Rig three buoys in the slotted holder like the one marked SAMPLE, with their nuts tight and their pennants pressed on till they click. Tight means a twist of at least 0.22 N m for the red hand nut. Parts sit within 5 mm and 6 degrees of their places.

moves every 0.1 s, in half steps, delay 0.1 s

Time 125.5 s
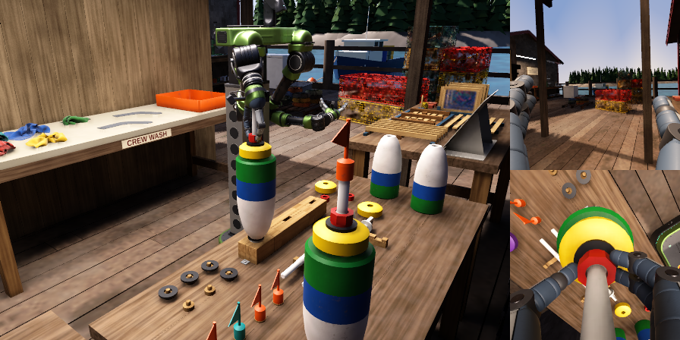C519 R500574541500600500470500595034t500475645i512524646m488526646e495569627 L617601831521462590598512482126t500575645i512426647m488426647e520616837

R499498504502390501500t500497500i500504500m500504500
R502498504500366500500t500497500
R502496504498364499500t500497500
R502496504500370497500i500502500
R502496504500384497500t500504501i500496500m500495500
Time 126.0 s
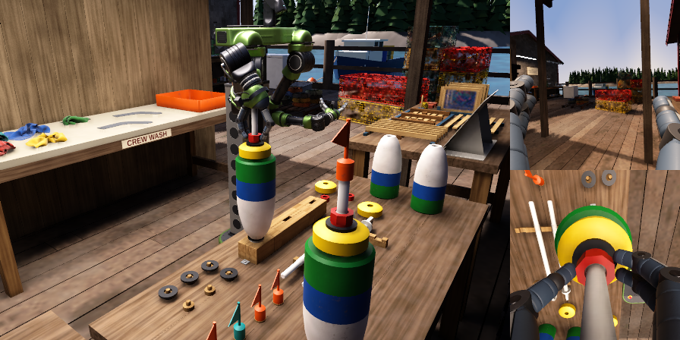C519 R500574541499600500408499539041t500471645i512528646m488530646e489555624 L616601831521462590598512482126t500575645i512426647m488426647e520616837

R502496504500426497500t500507501i500494501m500492501
R499496504498476499500t500503500i500497500m500497500
R497498503498538499500t500508498i500493499m500494499
R499498502500582500500t500513495i500489496m500491496
R499498502500614500500i500489497
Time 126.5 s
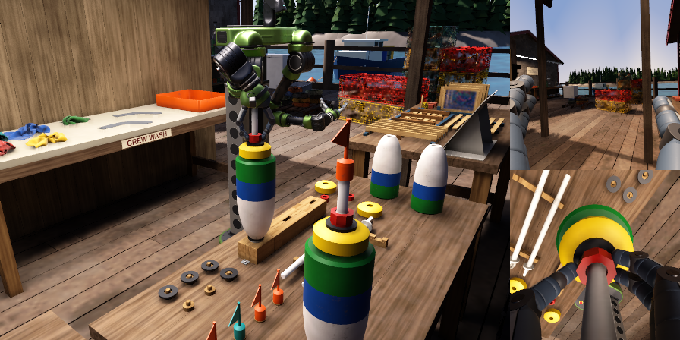C519 R500574541500600500401500513033t500475645i512526647m488525646e489553624 L617601831521462590598512482126t500575645i512426647m488426647e520616837

R500498503500628500500t500514495i500487496m500490497
R500498503498636499500
R502498504497638500500t500513496
R500496503497606500500
R500496503497558500500
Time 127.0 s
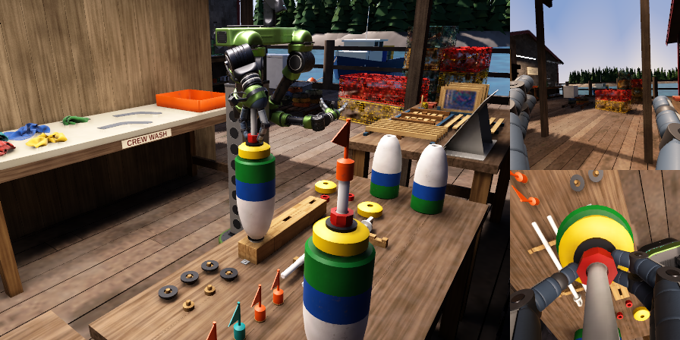C519 R500574541500600500458499591032t500476644i512525646m488524646e494569627 L617601831521462590598512482126t500575645i512426647m488426647e520616837

hold
hold
R499496504500500500500
Rt500512496i500488497m500491498
R500496503t500505499i500495499m500496499
R500496503500496500500t500499500i500501500m500501500
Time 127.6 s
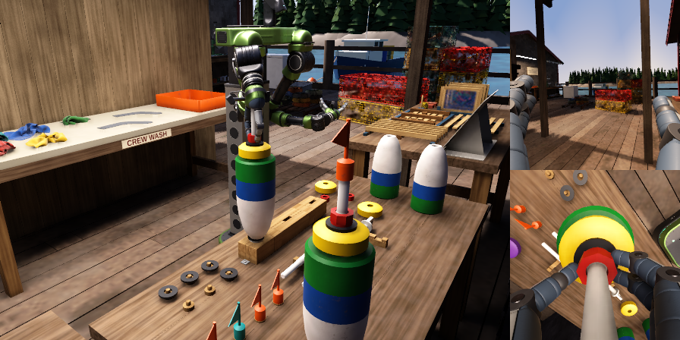C519 R500574541500600500472500596032t500476644i512525646m488524646e495569627 L617601831521462590598512482126t500575645i512426647m488426647e520616837

R500496503500462500500t500498500i500502500m500502500
R499498504500416500500t500497500i500503500m500503500
R499498504500380500500t500497500i500504500m500504500
R500498503500364500500t500497500
R500496503500366497500i500502500
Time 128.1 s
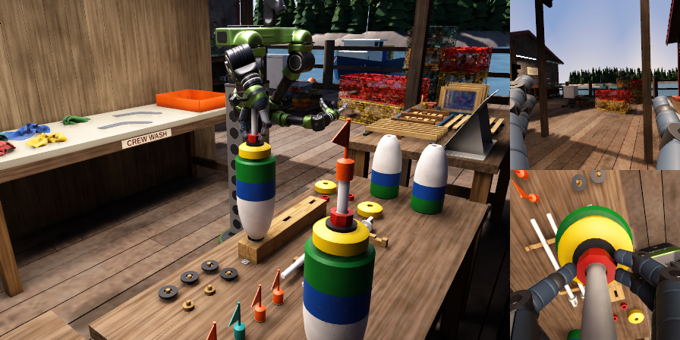C519 R500574541498600500420499561041t500471645i512530646m488528646e491562625 L616601831521462590598512482126t500575645i512426647m488426647e520616837

R502496504500372497500
R500496506500396497500t500507501i500492500m500493501
R502496504500440497500t500500501i500499500m500500501
R500498503498496499500t500505499i500495499m500496499
R500498503500552500500t500499500i500495500m500500499
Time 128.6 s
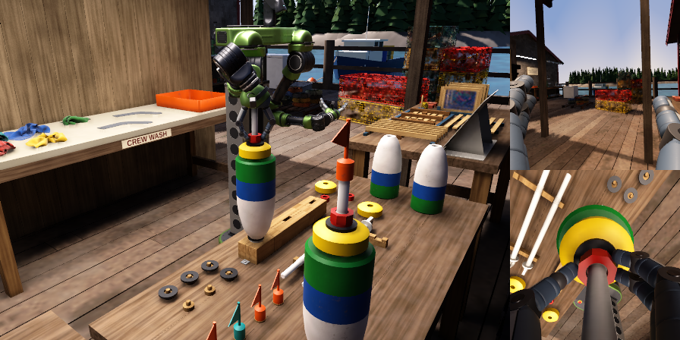C519 R501573541500600500400500500037t500473645i512527646m488527647e488546623 L617601831521462590598512482126t500575645i512426647m488426647e520616837

R497500503500592500500i500496500m500499500
R500498503500618500500i500501500m500501500
R500498503500632500500t500507498i500500499m500496499
R502498504497638500500t500514496i500494498m500491498
R500498503497632500500t500515496i500490498m500490498
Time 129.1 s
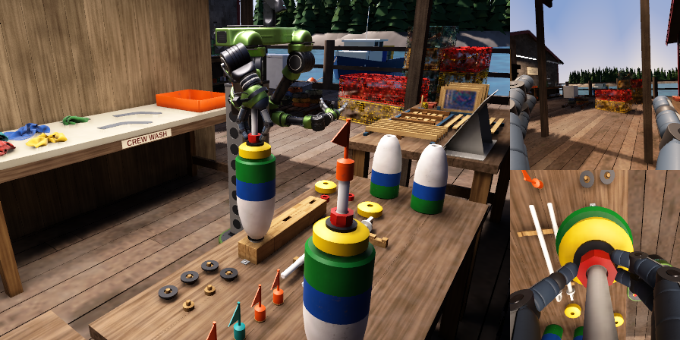C519 R500574541500600501437499577033t500476645i512525646m488527646e492565626 L617601831521462590598512482126t500575645i512426647m488426647e520616837

R500498503497590500500t500507498i500495499m500493499
R500498503500534500500t500498500i500502500m500499500
R500498503500462500500t500492501i500507501m500504501
R500498503500406500500t500491501i500507501m500505501
R499498504500374500500t500492501m500505501
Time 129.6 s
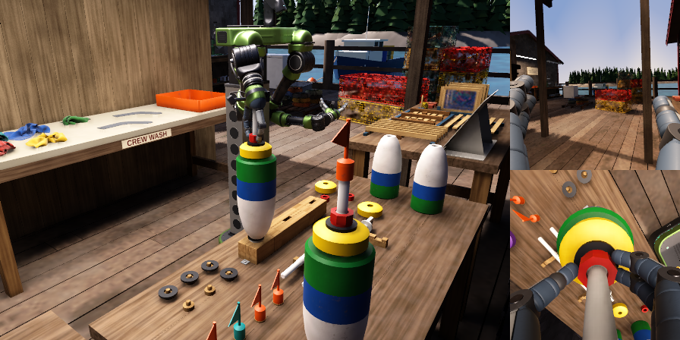C519 R500574541499600501447499585041t500471645i512529647m488529647e493567627 L617601831521462590598512482126t500575645i512426647m488426647e520616837

R502498504500364500500t500496500m500503500
R502498504498366499500t500499500
R502498504500374497500t500502500i500498500m500497500
R500498503500408497500t500510500i500489500m500489500
R500498503500454497500t500512500i500488500m500488500
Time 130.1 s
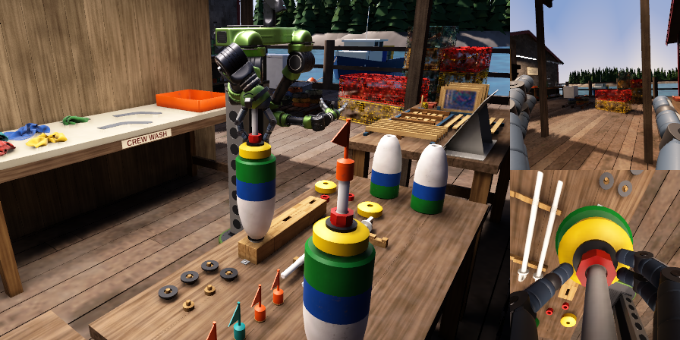C519 R500574541499600500400499504042t500469646i512529647m488529647e489547623 L617601831521462590598512482126t500575645i512426647m488426647e520616837

R500498503498514499500t500502499i500498499m500498499
R499498502500568500500t500503498i500498498m500498498
R499500502500604500500t500509496i500494497m500494497
R500498503500624500500t500514496i500490497m500490497
R500498503497634500500
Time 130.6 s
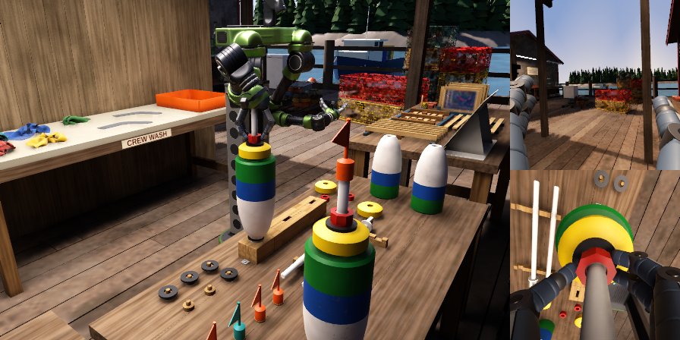C519 R500574541500600501413499549033t500475644i512525646m488524646e490560625 L617601831521462590598512482126t500575645i512426647m488426647e520616837

R500498503497638500500t500513496i500488497m500489497
R500498503497620500500t500508498i500493499m500494499
R500498503498574499500t500501500i500499500m500499500
R500498503500514500500t500498500i500501500m500501500
R500498503500444500500t500497500i500503500m500503500
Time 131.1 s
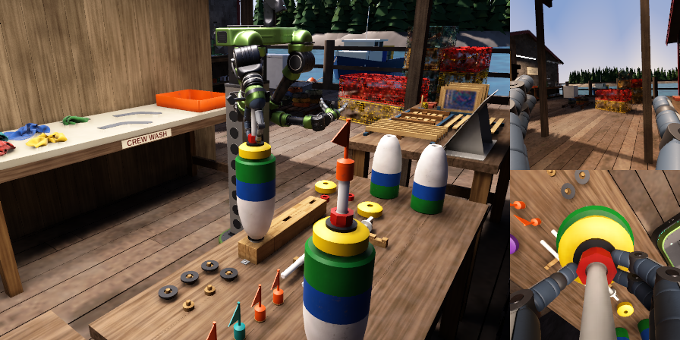C519 R500574541500600500468500595034t500474645i512526646m488524646e495569627 L617601831521462590598512482126t500575645i512426647m488426647e520616837

R499498504500394500500t500496500i500504500m500504500
R499500504500368500500
R500498503500364500500t500498500
R502498504500368497500t500499500m500503500
R502498504500380497500t500503501i500496500m500496500
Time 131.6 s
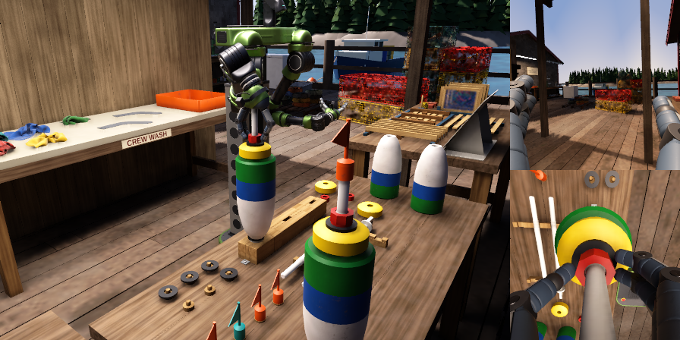C519 R500574541499600500405499531042t500470645i512530646m488529646e489556624 L616601831521462590598512482126t500575645i512426647m488426647e520616837

R502498504500420497500t500510501i500490500m500492500
R502498504500470497500t500501500i500499500m500499500
R500500503498532499500t500505498i500496499m500496499
R499500502500580500500t500509496i500493497m500491497
R499500502500612500500t500513496i500490497m500488497
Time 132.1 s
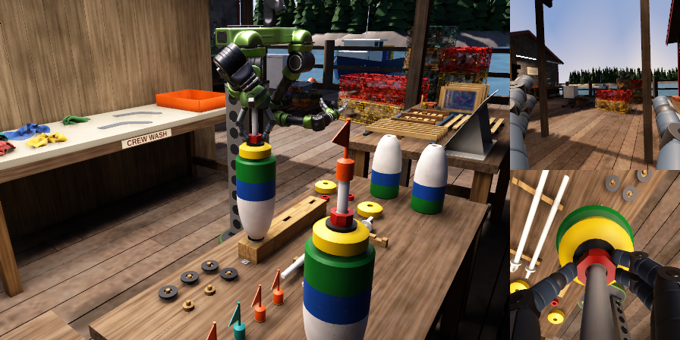C519 R500574541500600500402500519034t500475644i512525646m488526646e489552623 L617601831521462590598512482126t500575645i512426647m488426647e520616837

R500500503500628500500
R500500503498638499500t500513496i500490498m500488497
R500500503497640500500
R502498501497612500500m500488497
R502498501497564500500
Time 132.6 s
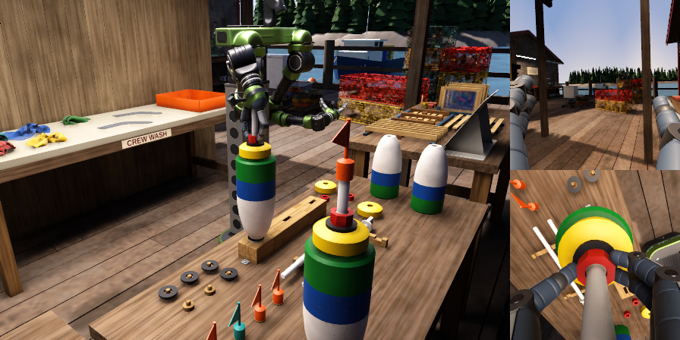C519 R500574541500600500462500592032t500475644i512524646m488525646e494569627 L617601831521462590598512482126t500575645i512426647m488426647e520616837

hold
hold
hold
Rt500509498i500493498m500491498
R500498503500490500500t500503500i500498500m500497500
R500498503500450500500t500499500i500501500m500501500
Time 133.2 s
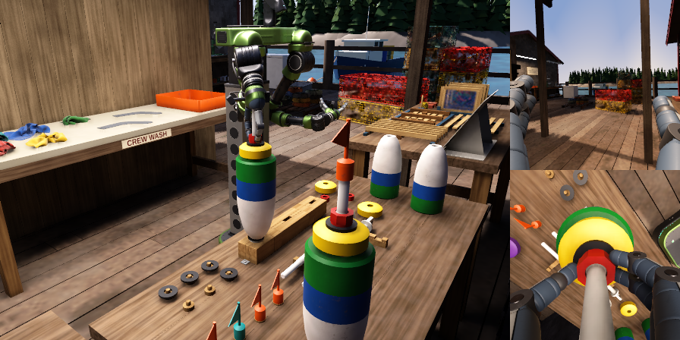C519 R500574541500600500471500596033t500475644i512524646m488525646e495569627 L617601831521462590598512482126t500575645i512426647m488426647e520616837

R499498504500404500500t500498500i500502500m500502500
R499500504500374500500t500497500i500504500m500504500
R500500503500364497500t500497500i500504500m500504500
R500500503500368497500t500497500
R502500504500374497500t500500501i500499500m500498500
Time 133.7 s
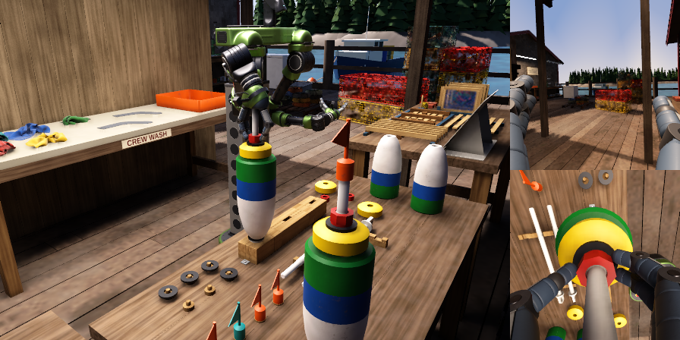C519 R500574541499600500411499546040t500471645i512528646m488529646e489557624 L616601831521462590598512482126t500575645i512426647m488426647e520616837

R502498504500408497500t500509500i500495500m500489500
hold
R499500504500514500500t500501500i500496500m500495500
R497500503499568502500t500502499i500499500m500498499
R499500502499604502500t500508498i500495499m500493498
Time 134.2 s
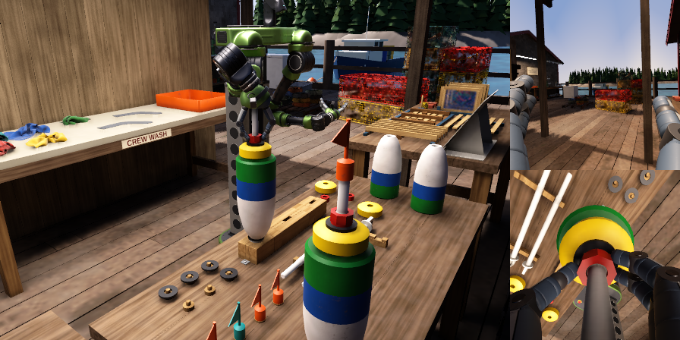C519 R500574541500600500400500507035t500473646i512525647m488525647e489551623 L617601831521462590598512482126t500575645i512426647m488426647e520616837

R500500503500624500500t500515496i500491498m500490497
R500500503498636499500t500517495i500489497m500488497
R500500503498640499500i500488497m500487496
R500500503497624500500t500510497i500493498m500492498
R502500501497578500500t500501500i500499500m500499500
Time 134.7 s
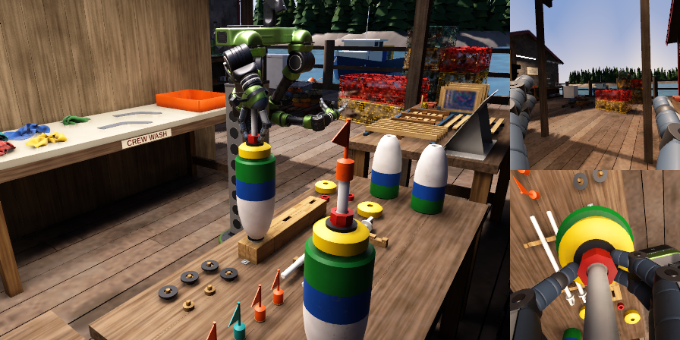C519 R500574541500600501449499586033t500475645i512525647m488525647e494568627 L617601831521462590598512482126t500575645i512426647m488426647e520616837

R502500501497516500500t500498500i500501500m500501500
R500500503500446500500t500497500i500503500m500503500
R497500503500396500500t500496500i500503500m500504500
R497500503500370500500t500495500i500505500m500506500
R500500503498364499500i500504500m500504500
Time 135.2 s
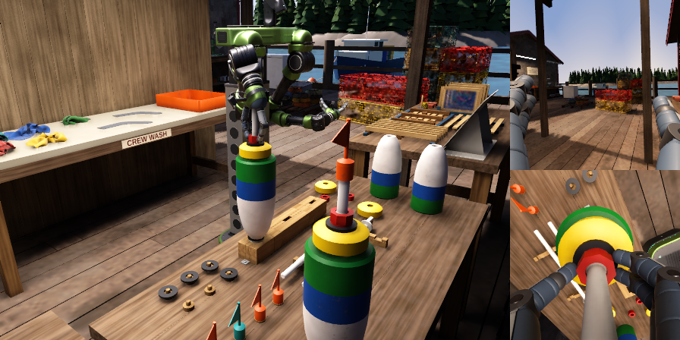C519 R500574541499600501434499575040t500471645i512528647m488528647e491564626 L617601831521462590598512482126t500575645i512426647m488426647e520616838

R503500503500368497500
R505500504500380497500t500505500i500495500m500494500
R502500504500420497500t500506500i500495500m500494500
R500500506500470497500t500505499i500496499m500495499
R499500504500530500500t500503500i500497500
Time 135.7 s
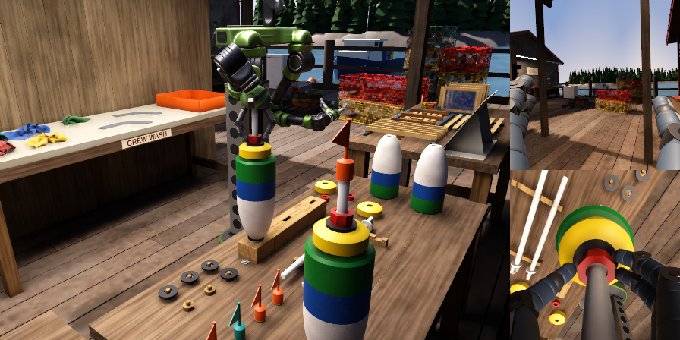C519 R501574541500600500400500499037t500473645i512527647m488527647e488546623 L617601831521462590598512482126t500575645i512426647m488426647e520616837

R499502502500578500500t500505500i500495500
R499502502500612500500t500501500i500499500
R500502503500630500500t500506498i500495499m500494499
R500502503500638500500t500511496i500491497m500490498
R500502503497640500500t500515495i500489497m500489497
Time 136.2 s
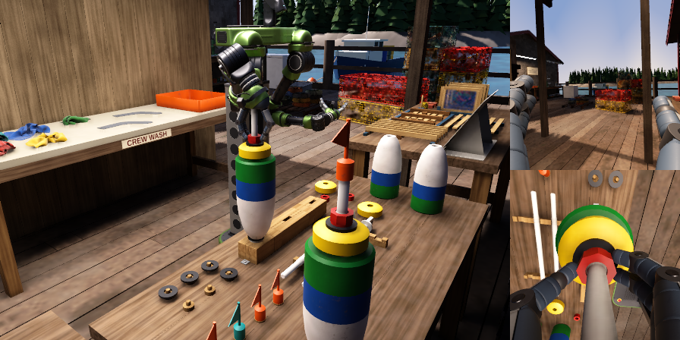C519 R500574541500600501422499563034t500475645i512526647m488525646e491564626 L617601831521462590598512482126t500575645i512426647m488426647e520616837

R500500500497612500500
R500500500497564500500t500515495i500488496m500490497
hold
hold
hold
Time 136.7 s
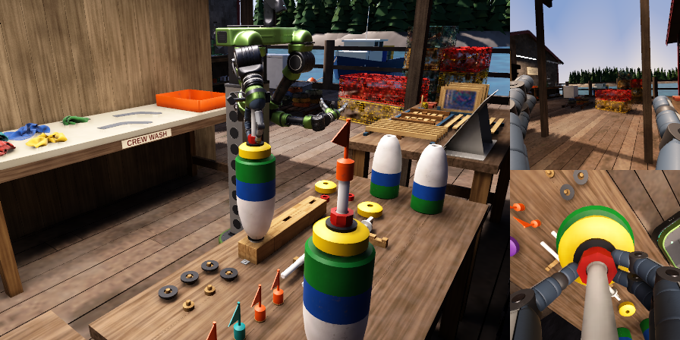C519 R500574541500600500471500596032t500476645i512525646m488524646e495569627 L617601831521462590598512482126t500575645i512426647m488426647e520616838

Rt500513496i500488497
R500500503t500507498i500494499m500495499
R502500504498492499500t500499500i500501500m500501500
R502500504500452500500t500498500i500502500m500502500
R500500506500406500500t500497500i500503500m500503500
R498500506500374500500t500496500i500503500m500504500
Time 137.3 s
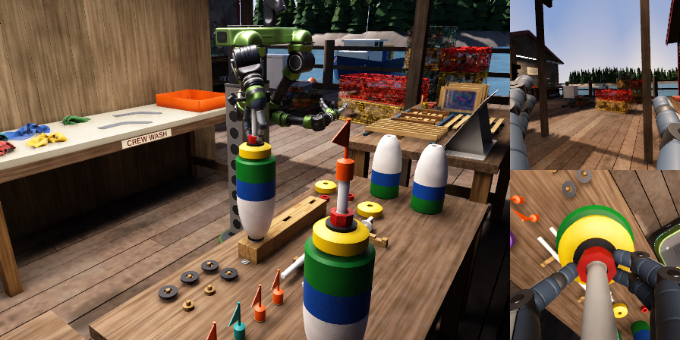C519 R501574541499600501447499585036t500473645i512528647m488526646e493567627 L617601831521462590598512482126t500575645i512426647m488426647e520616838

R499500504498362499500t500495500i500504500m500505500
R499500504500364497500t500495500i500503500
R502500504500372497500t500501501i500497500m500498501
R500500506500408497500t500510501i500488500m500489501
R500500506500456497500t500505499i500496499m500497499
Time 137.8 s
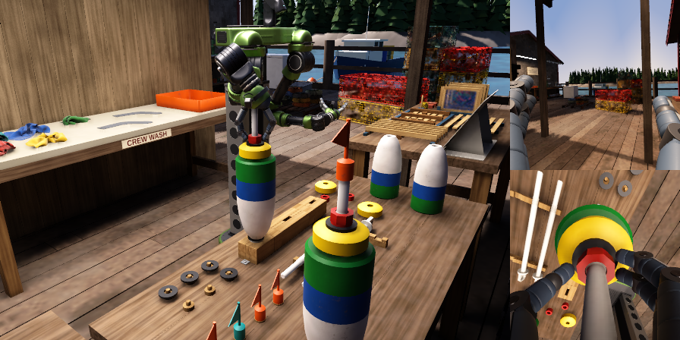C519 R500574541499600500400499504039t500471646i512527647m488527647e489548623 L617601831521462590598512482126t500575645i512426647m488426647e520616837

R500502503500518500500t500502500i500498500m500498500
R500502500500568500500t500507498i500494498m500494498
R502502501500598500500t500516495i500487496m500486496
R500502503498610499500t500524491i500481494m500479494
R500502503498614499500i500481494m500480493
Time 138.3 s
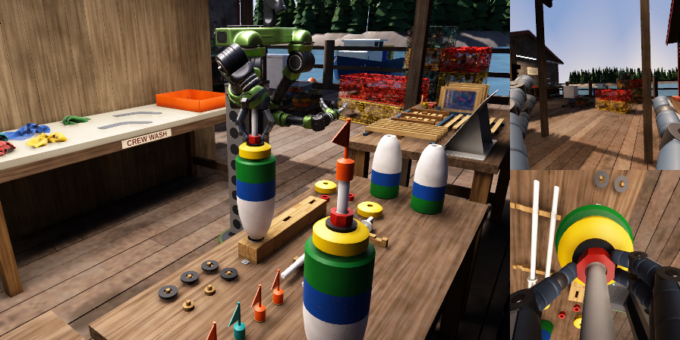C519 R500574541499600500411499546032t500475645i512524646m488525647e490560625 L617601831521462590598512482126t500575645i512426647m488426647e520616837

R502502501498612499500t500523491
R502500501498582499500
R503500503498544499500
hold
R500500503500506500500
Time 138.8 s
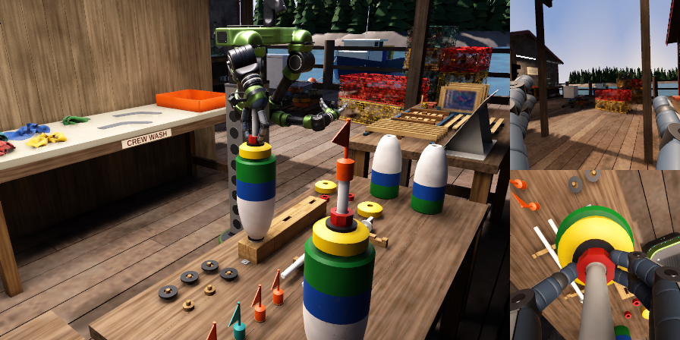C519 R501574541500600500447500585032t500476645i512524646m488524646e493568627 L617601831521462590598512482126t500575645i512426647m488426647e520616837

hold
hold
R502500501500500500500t500520493i500485496m500483495
R500500503500498500500t500508497i500494498m500493498
Rt500499500i500501500m500501500
R500500503498490499500t500498500i500502500m500502500
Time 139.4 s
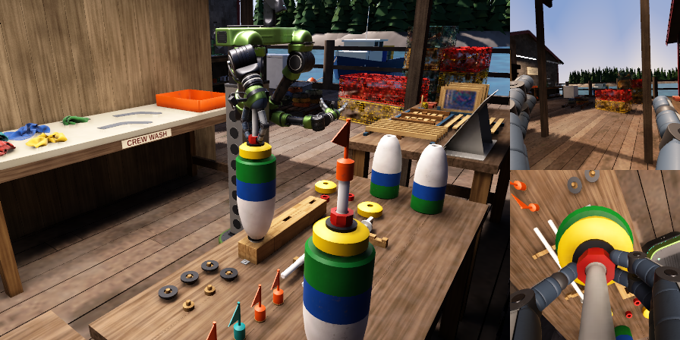C519 R501574541500600500447500585033t500475645i512524646m488525647e493568627 L617601831521462590598512482126t500575645i512426647m488426647e520616837

R500502503500460500500t500497500i500503500m500503500
R500502503500424500500t500497500i500504500m500504500
R499502504500400500500t500495500i500505500m500505500
R499502504501392498500t500495500
R500502506501390498500t500497500m500502500
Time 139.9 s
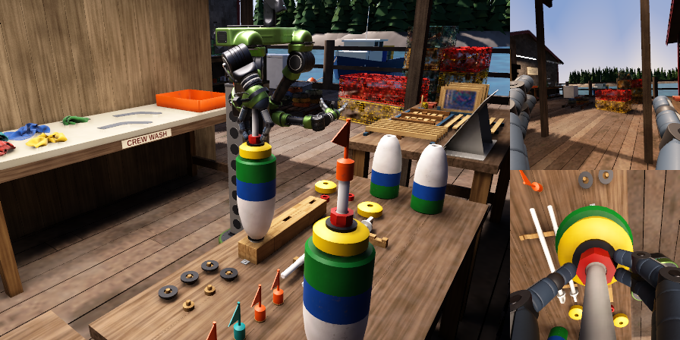C519 R500574541499600500414499551043t500470645i512530646m488530647e490559625 L617601831521462590598512482126t500575645i512426647m488426647e520616838

R500502506501396498500t500504500i500496500m500495500
R500502506500430497500t500511500i500488500m500488500
R499502504498470499500t500511500
R500502503500514500500t500503499i500497499m500497499
R499502502500544500500t500510496i500493497m500493497
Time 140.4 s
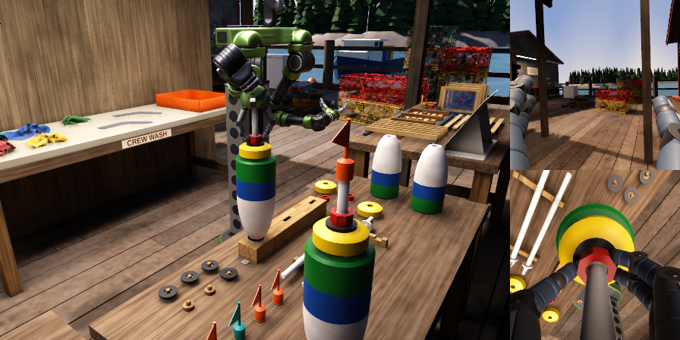C519 R501574542500600500400500499034t500474646i512525647m488525647e488548623 L617601831521462590598512482126t500575645i512426647m488426647e520616837

R500504500500562500500t500519493i500487495m500486495
R500502503500568500500t500522492i500484495m500482494
R500502503500570500500t500522492i500483495m500481494
R500502503500570500500i500483495
R500502503500570500500
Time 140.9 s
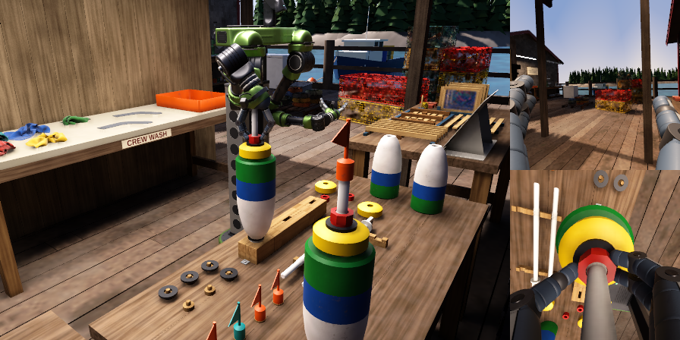C519 R500574541500600500410500544031t500476644i512524646m488525646e490561625 L617601831521462590598512482126t500575645i512426647m488426647e520616837

R500502503500568500500
R500498503500496500500
hold
hold
hold
